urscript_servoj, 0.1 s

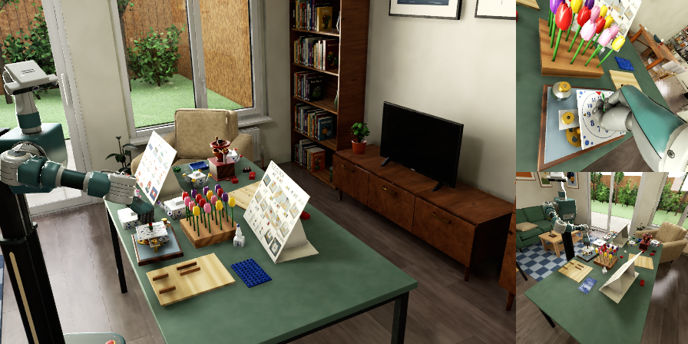R joints 75 0 -114 109 39 -98 133, 378 122 862, 0 1 -100, 97 -26 0, 0, tips 35 65 102, 21 42 64, 6 41 64, -10 38 59, -22 38 55. Torso joints 751. Base. Camera 898 -1567 1787, -2 92 -38, 100 1 -4
servoj([1.3094, 0.0061, -1.9850, 1.9079, 0.6860, -1.7157, 2.3127])
rq_move(255)
set_thumb([0.035, 0.065, 0.102])
set_index([0.021, 0.042, 0.064])
set_middle([0.006, 0.041, 0.064])
set_ring([-0.010, 0.038, 0.059])
set_little([-0.022, 0.038, 0.055])
set_torso([0.751])
set_base([0.000, 0.000, 0.0000])

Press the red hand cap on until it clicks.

servoj([1.3053, 0.0123, -1.9848, 1.9063, 0.6870, -1.7040, 2.3103])
set_thumb([0.034, 0.065, 0.102])
set_middle([0.006, 0.041, 0.065])
set_ring([-0.010, 0.037, 0.059])
set_little([-0.022, 0.038, 0.054])
set_base([0.000, 0.000, -0.0007])
